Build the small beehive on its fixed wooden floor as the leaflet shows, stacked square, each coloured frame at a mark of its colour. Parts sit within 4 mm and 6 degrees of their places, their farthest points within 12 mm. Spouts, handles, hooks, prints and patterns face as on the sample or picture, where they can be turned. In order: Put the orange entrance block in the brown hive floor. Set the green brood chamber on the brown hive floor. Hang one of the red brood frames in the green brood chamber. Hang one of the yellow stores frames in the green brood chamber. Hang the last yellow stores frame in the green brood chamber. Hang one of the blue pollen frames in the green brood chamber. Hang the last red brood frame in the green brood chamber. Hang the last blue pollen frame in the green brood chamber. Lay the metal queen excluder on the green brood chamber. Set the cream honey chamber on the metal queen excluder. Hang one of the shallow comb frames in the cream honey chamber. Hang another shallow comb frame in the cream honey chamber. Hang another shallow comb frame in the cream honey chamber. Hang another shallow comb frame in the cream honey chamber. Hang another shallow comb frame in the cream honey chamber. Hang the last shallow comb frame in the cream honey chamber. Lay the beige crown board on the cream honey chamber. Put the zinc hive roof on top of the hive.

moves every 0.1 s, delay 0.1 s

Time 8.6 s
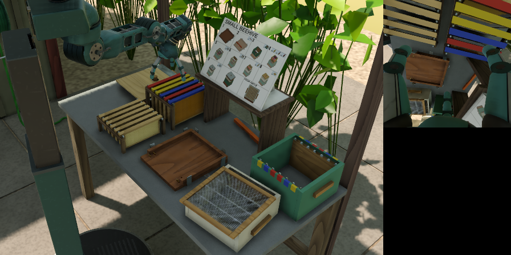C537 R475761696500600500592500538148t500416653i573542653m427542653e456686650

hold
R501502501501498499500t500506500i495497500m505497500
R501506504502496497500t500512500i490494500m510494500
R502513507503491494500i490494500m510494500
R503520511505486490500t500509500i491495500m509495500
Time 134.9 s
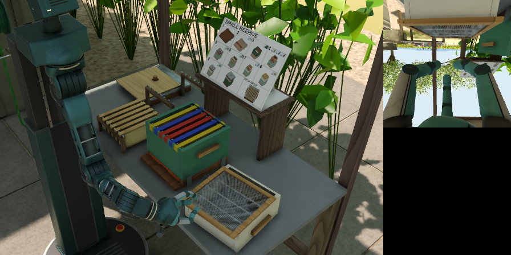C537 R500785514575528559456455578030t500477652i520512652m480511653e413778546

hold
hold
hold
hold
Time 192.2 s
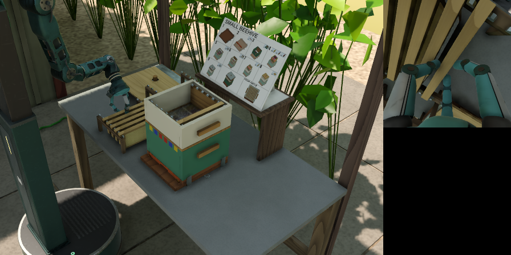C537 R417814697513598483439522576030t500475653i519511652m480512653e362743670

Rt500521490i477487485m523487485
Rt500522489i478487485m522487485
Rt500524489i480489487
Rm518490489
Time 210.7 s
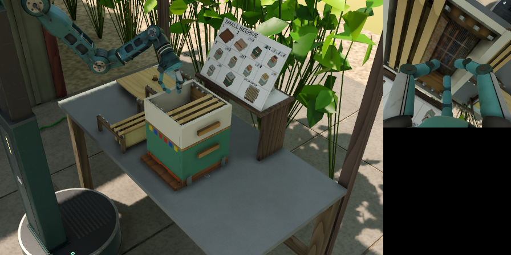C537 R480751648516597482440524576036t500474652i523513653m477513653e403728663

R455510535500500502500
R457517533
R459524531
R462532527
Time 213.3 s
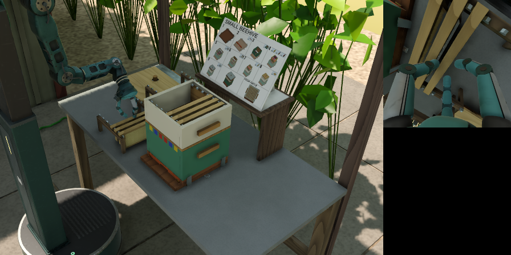C537 R428811683514598483439522576037t500473652i523513652m477513653e361744665

R500508500
R500505500
hold
hold
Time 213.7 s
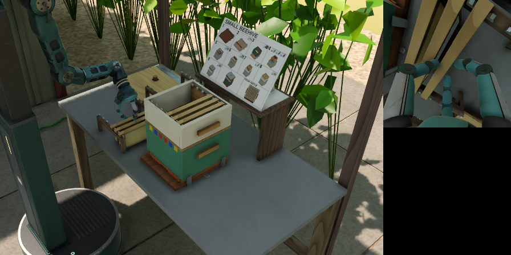C537 R428814683514598483439522576037t500473652i523513652m477513653e362743665

Rt500500501
Rt500504501i496497500m505497500
Rt500504500
Rt500506500i496497500
Rt500504498i497498498m503498498
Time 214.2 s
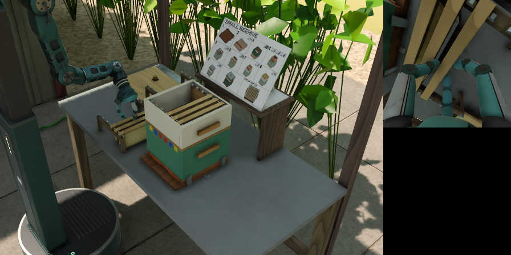C537 R428814683514598483439522576031t500475653i520512653m480512653e362743665

Rt500511495i488493493m512493493
Rt500519491i479488488m521488487
Rt500522489i477487485m524486485
Ri480489487m520489487
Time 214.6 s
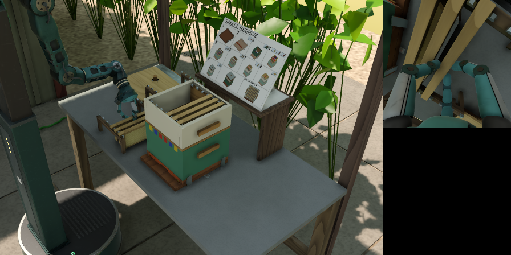C537 R428814683514598483439522576022t500476653i514508649m486508650e362743665

Rt500523489i483490488m518490488
Ri484491489
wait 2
R500496501
R499491501
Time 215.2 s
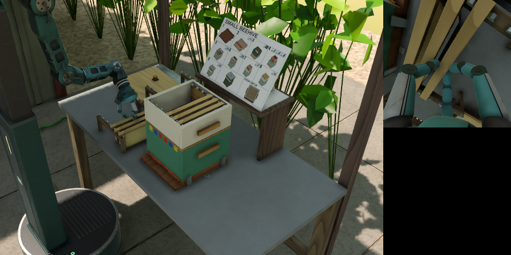C537 R428814684514598483439522576018t500474653i511507648m489506649e362743665

R498482502
R497473503
R497461504499500499500
R498453503
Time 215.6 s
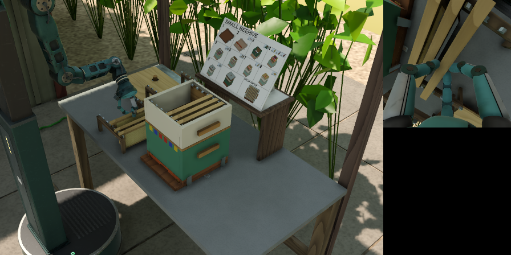C537 R428808684514598483439522576018t500474653i511506648m489506649e360744664

R502448501
R507448497
R514449492499501500500
R519451488
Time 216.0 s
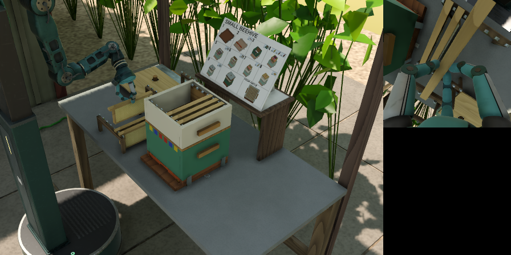C537 R428787685515597482439523576018t500474653i511506648m489506649e361744664

R523452486
R525453484498500500500
R526453483
R526454483499500499500
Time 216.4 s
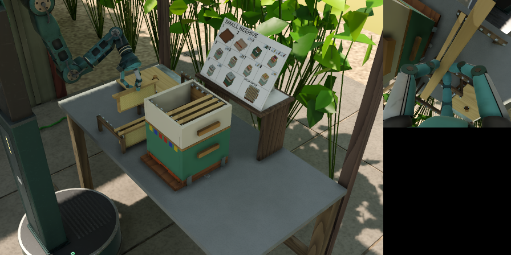C537 R437767679514597481440524576018t500474653i511506648m489506649e369742669

R528455482
R529456481
R530458480
R532461479500500500500
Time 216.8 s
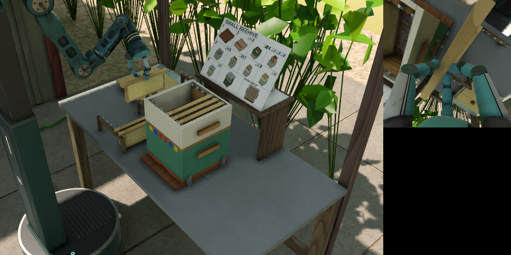C537 R448749671515597481440524576018t500474653i511506648m489506649e383737673

R535466477
R538472475500499500500
R540481472
R542489470
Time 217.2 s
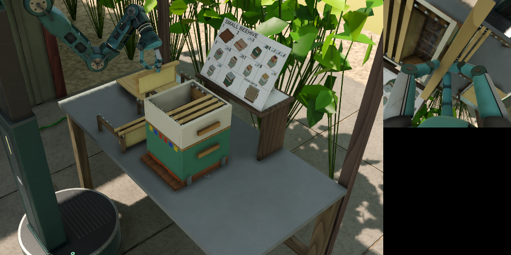C537 R463735662514597481439524576018t500474653i511506648m489506648e399729672

R544497468
R543502468501500499500
R539505472
R533505477
